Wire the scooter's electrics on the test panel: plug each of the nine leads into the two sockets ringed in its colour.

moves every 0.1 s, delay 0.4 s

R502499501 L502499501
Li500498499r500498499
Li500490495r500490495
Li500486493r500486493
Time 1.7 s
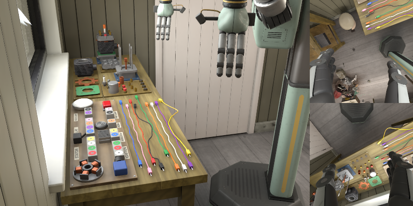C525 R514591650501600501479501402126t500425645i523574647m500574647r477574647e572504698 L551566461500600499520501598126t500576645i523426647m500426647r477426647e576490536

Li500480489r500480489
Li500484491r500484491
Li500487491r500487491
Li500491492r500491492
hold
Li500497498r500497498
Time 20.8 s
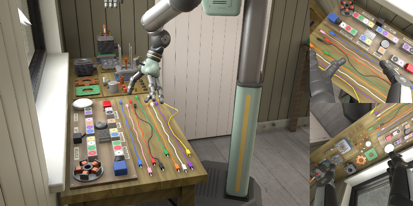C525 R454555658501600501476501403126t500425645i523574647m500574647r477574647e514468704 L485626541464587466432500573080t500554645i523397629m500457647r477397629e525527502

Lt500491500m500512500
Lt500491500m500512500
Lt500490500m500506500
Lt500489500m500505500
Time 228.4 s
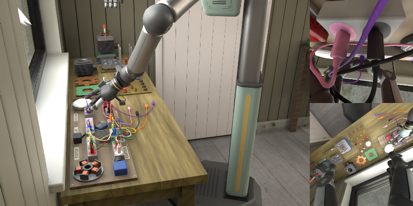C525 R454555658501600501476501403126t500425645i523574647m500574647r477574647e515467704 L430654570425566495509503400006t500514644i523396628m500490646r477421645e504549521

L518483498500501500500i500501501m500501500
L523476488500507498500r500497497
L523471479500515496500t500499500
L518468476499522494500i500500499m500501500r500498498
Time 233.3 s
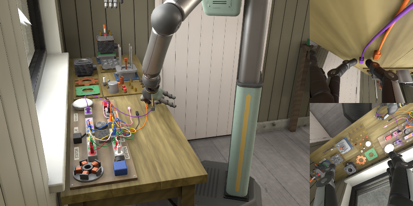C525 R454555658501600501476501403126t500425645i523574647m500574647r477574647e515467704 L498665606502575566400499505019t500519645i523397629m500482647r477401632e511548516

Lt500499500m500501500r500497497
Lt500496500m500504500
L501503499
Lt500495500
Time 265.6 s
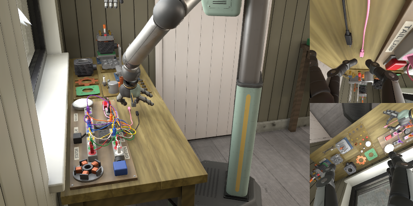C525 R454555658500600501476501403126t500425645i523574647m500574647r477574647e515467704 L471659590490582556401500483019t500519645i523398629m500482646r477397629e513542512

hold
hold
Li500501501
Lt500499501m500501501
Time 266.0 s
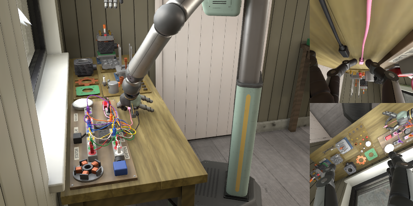C525 R454555658501600501476501403126t500425645i523574647m500574647r477574647e515467704 L471665590489575565401499484019t500519644i523397628m500482646r477397629e513547514

Lt500496501m500504501
L502504500
Lt500495500m500505500
Lt500494500m500506500
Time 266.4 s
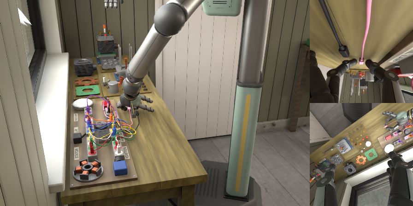C525 R454555658501600501476501403126t500425645i523574647m500574647r477574647e515467704 L471665591489575565401499484019t500519644i523397628m500482646r477397629e513548514

Lm500507499
Lt500489496i500503503m500515494r500502502
Lt500479490i500506505m500529484r500505504
Lt500481491m500525486r500506505
L505503500t500478489m500528484r500506505
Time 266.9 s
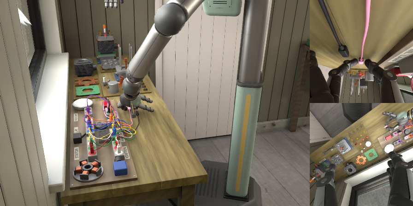C525 R455555658500600501476501403126t500425645i523574647m500574647r477574647e514467704 L471665590489575565401499484014t500516645i523396628m500485647r477397629e513548514

L503494500t500475486m500533479r500506505
L500483500498501500500t500474486i500506505m500534478r500506505
L494470501495504500500i500506505m500535477r500507505
L493462500489509499500t500480490i500506505m500529484r500507504
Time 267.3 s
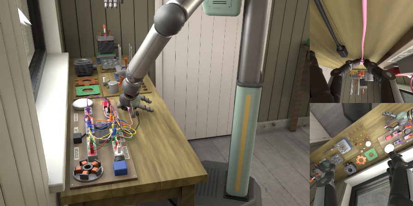C525 R454555658501600501476501403126t500425645i523574647m500574647r477574647e515467704 L470665590488575565401498484006t500513645i523396628m500490645r477401632e513548514

L491458498483513498500t500485493i500506505m500522489r500507504
L488458495479516499500t500487495i500507505m500518492r500507504
L485462491477518500500t500485493i500507504m500523488r500507504
L483468487475519501500t500482492i500507504m500527486r500507504
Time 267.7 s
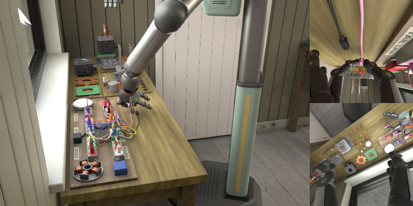C525 R454555658501600501476501403126t500425645i523574647m500574647r477574647e515467704 L469657590492579561401499489005t500512644i523403634m500490645r477409638e513541511

L481473484474519503500t500479490i500507504m500530483r500506503e466487525
L480476482474519505500t500477488i500507504m500533480
L480480480474519507500t500475486i500507504m500536476
L480484479475520509500i500506503r500502501
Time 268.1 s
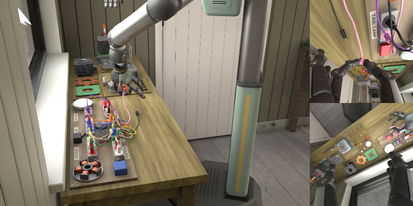C525 R454555658501600501476501403126t500425645i523574647m500574647r477574647e515467704 L464642587503592539400499510006t500513644i523410639m500489646r477416642e507535514

L480487478476520511500e477486525
L480490477477519512500r500501500e479479523
L478493475477519514500e484486518
L478498474478519515500e490497512
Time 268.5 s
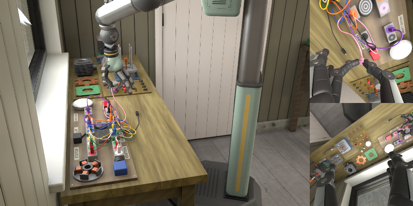C525 R454555658501600501476501403126t500425645i523574647m500574647r477574647e515467704 L455633579501600502407500537005t500512644i523418643m500489646r477421645e495530523

L478504473481518516500
L479510474483518517500
L484521478486516517500
L490530485488514516500
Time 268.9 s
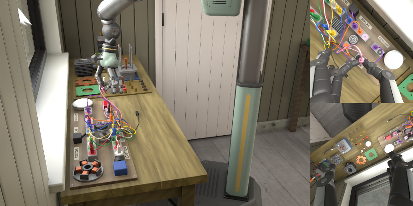C525 R454555658501600501476501403126t500425645i523574647m500574647r477574647e515467704 L445628568480594472422502562005t500512644i523421645m500489646r477423645e487523531

L496532492491511512500e505524499
L500531497494507508500e504524501
L502525499498503505500e502517503
L502519501e499511506
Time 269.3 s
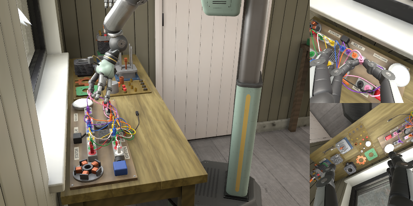C525 R454555658501600501476501403126t500425645i523574647m500574647r477574647e515467704 L435633557450577460440504580005t500512644i523421645m500489646r477422645e488527531

L502510501500501500500
Lt500480490i500502501m500530483r500501501
Lt500486494i500504501m500522489r500503501
Lt500489495i500503501m500518492r500502501
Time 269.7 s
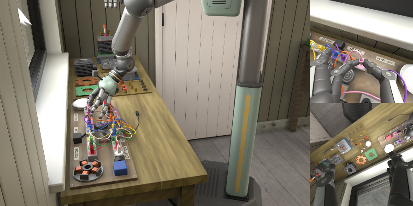C525 R454555658501600501476501403126t500425645i523574647m500574647r477574647e515467704 L433646554437566459449504586005t500512644i523421645m500489646r477422645e489536532

Li500501500r500501500
Lr500499500
L502499500
hold
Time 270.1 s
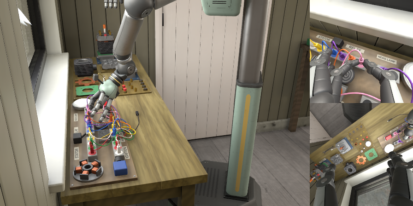C525 R454555658501600501476501403126t500425645i523574647m500574647r477574647e515467704 L434649554437566460450505586006t500512644i523425646m500489646r477425646e489537533

hold
hold
L500499501i500499500r500499499
L499499501501500501500e502502498
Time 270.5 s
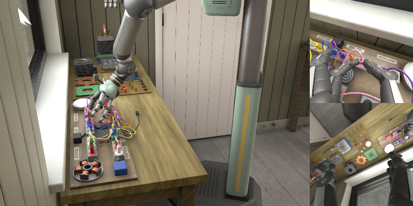C525 R454555658501600501476501403126t500425645i523574647m500574647r477574647e515467704 L434649554437566460450504586006t500512644i523424646m500489646r477423646e489537533

L500500501e504504496
L501502500e503505498
L501503500
L501503500
L501504501
L501505501
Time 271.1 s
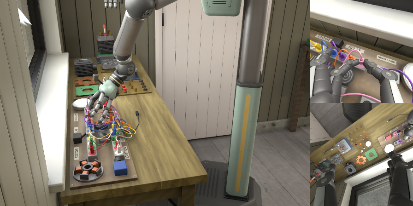C525 R454555658501600501476501403126t500425645i523574647m500574647r477574647e515467704 L433649554436566460450503586006t500512644i523423645m500489646r477423645e490538532

Lt500487494m500520490
Lt500484493m500524488
L501502500t500482491m500528485
Lt500479490m500531482
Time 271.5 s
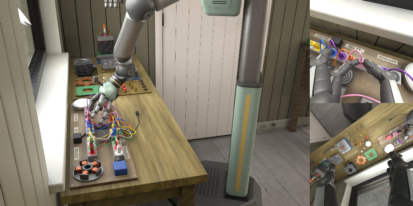C525 R454555658501600501476501403126t500425645i523574647m500574647r477574647e515467704 L433651554436566460450503586006t500512644i523423645m500489646r477423645e490539532

L501502500t500476487m500535477
L501504500t500475486m500537476
L501507500
L501508500
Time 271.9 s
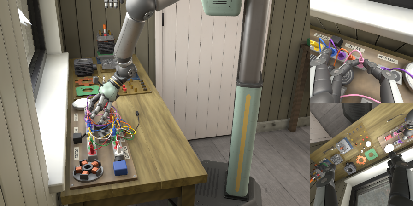C525 R455555658500600501476501403126t500425645i523574647m500574647r477574647e515467704 L433651554436566460450503586005t500512644i523423645m500489646r477423645e490539533

L501508500
L501510500
L501512499
L501513499
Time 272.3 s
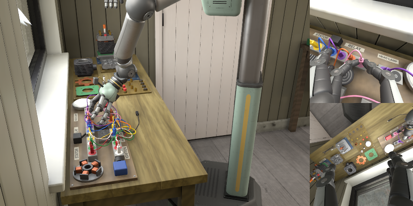C525 R454555658501600501476501403126t500425645i523574647m500574647r477574647e515467704 L433652554436566460450503586005t500511644i523423645m500489646r477423645e489540533

L501513499
L502512499
hold
hold
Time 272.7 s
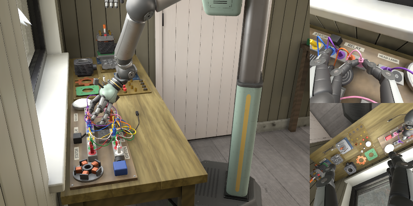C525 R455555659500600501476501403126t500425645i523574647m500574647r477574647e514467703 L433654554436565460449503586005t500511643i523423645m500488646r477422645e489541534

hold
L503505499
L503500499
L503498500
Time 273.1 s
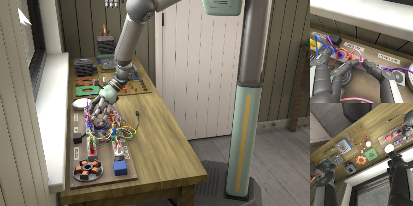C525 R455555659500600501476501403126t500425645i523574647m500574647r477574647e514468703 L433654554435565460449503586004t500510643i523423645m500488646r477422645e489541535

L503497500
hold
hold
hold
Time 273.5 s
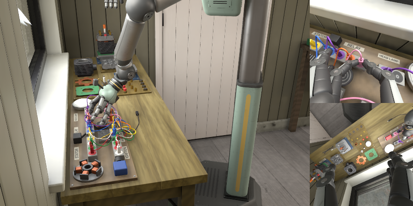C525 R454555658501600501476501403126t500425645i523574647m500574647r477574647e514468703 L433654554436566460450503586005t500511643i523423645m500488646r477422645e489541534

hold
Lt500476487i500499499m500537477
Lt500483491i500493496m500529484r500493497
L503497501t500495498i500484491m500511495r500483491
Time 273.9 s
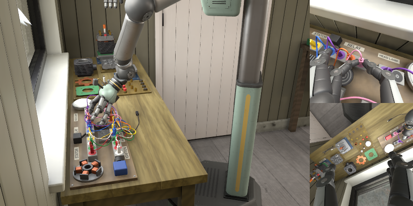C525 R454555658501600501476501403126t500425645i523574647m500574647r477574647e515467704 L433654554436566460450503586005t500511644i523423645m500489646r477422645e489540534

L503494502t500504501i500482490m500498500r500480489
L506485505t500505501i500486491m500496501r500483488
L508477509500499500500t500505501i500488491r500486489
L507474517502495497500t500503500i500492493m500497500
L505475522505491493500t500501500m500499500r500495495
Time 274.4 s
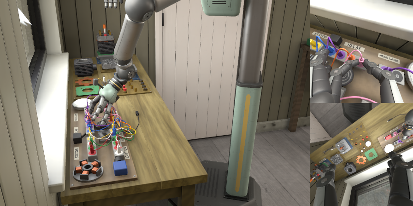C525 R454555658501600501476501403126t500425645i523574647m500574647r477574647e515467704 L433653554436566460450503586007t500513644i523414641m500488646r477413640e489540534

L502475523509486489500r500496497
L501475523512480485500m500501500e485502522
L501475521515476483500e479485523
L501474518518475484500r500499499e481470515
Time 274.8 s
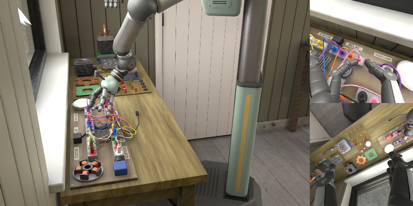C525 R455555658500600501476501403126t500425645i523574647m500574647r477574647e515467704 L436645559440569459446503584015t500517645i523399631m500485647r477399631e491540531

L506476514520474485500e489466503
L514479510521474487500e498469493
L521486507522475489500e508477482
L524492506524475491500e518487472
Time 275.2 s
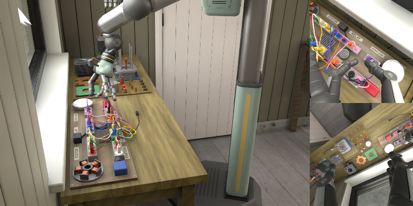C525 R454555658501600501476501403126t500425645i523574647m500574647r477574647e515467704 L436635568468587461424502566014t500517645i523398629m500485647r477397629e487540537

L526496506525475494500
L528498505525475496500
L532500505525476498500
L534500505524477501500
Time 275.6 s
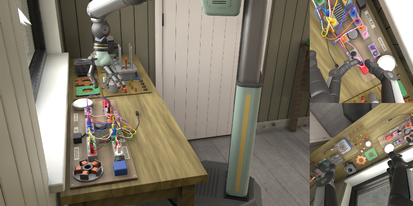C525 R454555658501600501476501403126t500425645i523574647m500574647r477574647e515467704 L443628572496599484406501533014t500517645i523398629m500485647r477397629e486527533

L541503507518482502500
L550508509512489501500
L547519510506495501500
L537532507
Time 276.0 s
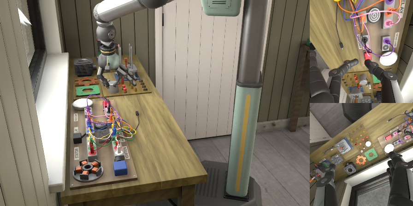C525 R454555658501600501476501403126t500425645i523574647m500574647r477574647e515467704 L455628575500598519400500497014t500517645i523398629m500485647r477397629e502527516

L525538504
L516536501
L510529500
L507521500
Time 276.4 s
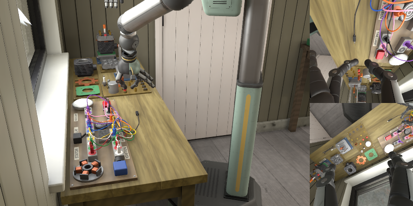C525 R455555658500600501476501403126t500425645i523574647m500574647r477574647e515467704 L474634578494594533402500482014t500517645i523398629m500485647r477397629e519526505

L505512500
L503504501
hold
hold
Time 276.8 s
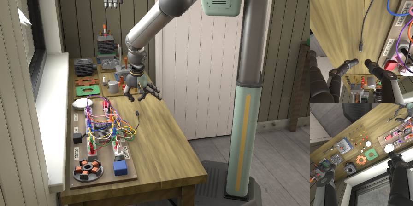C525 R454555658501600501476501403126t500425645i523574647m500574647r477574647e515467704 L480648579494594533402500483014t500517645i523398629m500485647r477397629e517531506

hold
hold
L502506500506499501500t500502500m500498500
L502513500512499503500t500503500m500497500
L503518498517500504500
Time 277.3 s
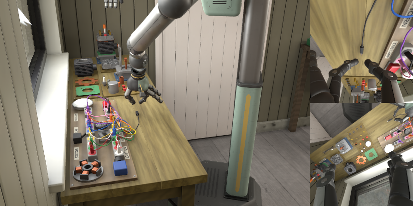C525 R454555658501600501476501403126t500425645i523574647m500574647r477574647e515467704 L481651579494594533402500482014t500517645i523398629m500485647r477397629e517533507

L502520498519500505500
L502522498518499505500
L501521499514499504500
L501517500508500502500
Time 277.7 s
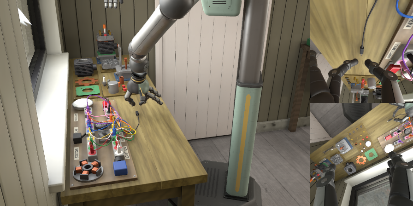C525 R454555658501600501476501403126t500425645i523574647m500574647r477574647e515467704 L481654579492590544402500482017t500518645i523398629m500483647r477397629e519534506

L502512501
L502506500
Li500501501
hold
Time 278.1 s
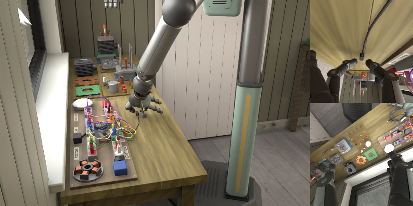C525 R454555658501600501476501403126t500425645i523574647m500574647r477574647e515467704 L481662579487577562402499480020t500520645i523398629m500482647r477397629e519540507

Li500502502
Lt500499500i500501501m500501500
Lt500496500m500504500
hold
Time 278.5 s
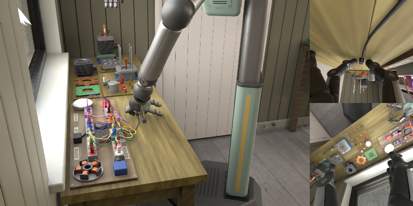C525 R455555658500600501476501403126t500425645i523574647m500574647r477574647e515467704 L481665579486575564402499481020t500520645i523397628m500482646r477397629e519542508

Lt500495500i500500501m500505500
L503504500t500495500m500505500
Lt500495500m500505500
Lt500495500
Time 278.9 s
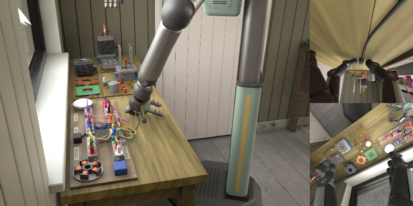C525 R454555658501600501476501403126t500425645i523574647m500574647r477574647e514468704 L481665579487575564402499481019t500519645i523397628m500482646r477397629e519542508

Lt500495498m500507497r500501501
Lt500484493i500504503m500521489r500505504
Lt500476487i500507506m500532480r500506505
Lt500475487i500509508m500531480r500506505
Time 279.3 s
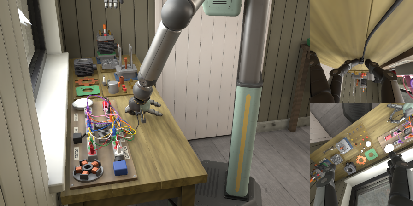C525 R454555658501600501476501403126t500425645i523574647m500574647r477574647e515467704 L481665579486575564402498481012t500517645i523396628m500488647r477397629e519542508

Lt500474487i500510508m500533479r500506505
Li500510508m500534478r500506505
Li500509507r500507505
Li500506505r500507505
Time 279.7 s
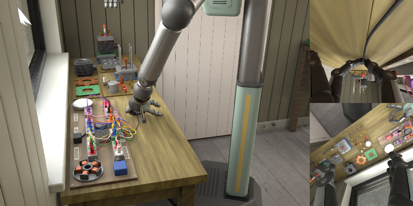C525 R454555658501600501476501403126t500425645i523574647m500574647r477574647e515467704 L481665579486575564402499481006t500515644i523398629m500491645r477401632e519542508

hold
Lr500506504
L502502501
L501493500r500502501
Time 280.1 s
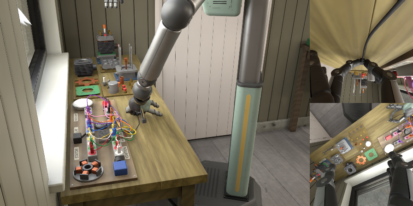C525 R454555658500600501476501403126t500425645i523574647m500574647r477574647e515467704 L481665579487576564402500481005t500514644i523399630m500491645r477407637e519542509

L499482500499501501500
L495469501494505501500i500506505
L494461501488510499500t500481491i500506505m500528484r500502501
L489458503483515498500t500486494i500507505m500521489r500504502
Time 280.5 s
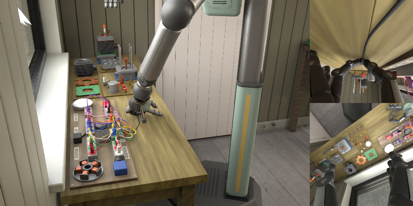C525 R454555658501600501476501403126t500425645i523574647m500574647r477574647e515467704 L481665579487576564402500481005t500514644i523398630m500491645r477414642e519542508

L484459503479519498500t500483492i500506504m500525486
L480463502477521500500t500480490m500529483e468490516
L476468502476522502500t500478489i500503502m500532480r500502501e459493524
L472473502475523504500t500476487i500503502m500535477r500502501e455498531
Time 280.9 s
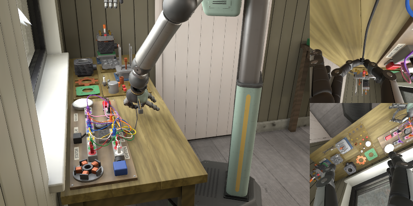C525 R454555658501600501476501403126t500425645i523574647m500574647r477574647e515467704 L479654578492581558401499488005t500514644i523406636m500491645r477414642e520534505

L472478503474523505500i500503502e453499537
L471481503475522508500i500501501
L470483503476522510500r500501500
L469487503477523512500e462489543
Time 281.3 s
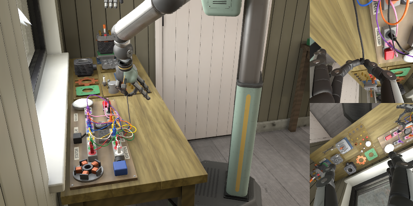C525 R454555658501600501476501403126t500425645i523574647m500574647r477574647e515467704 L471639578505595530402499518005t500514644i523412640m500491645r477418644e510529510

L468490503478523514500i500498499r500501500e465480543
L467493502479522517500r500502501e472486540
L466497502480522518500e478495534
L466503501483522519500
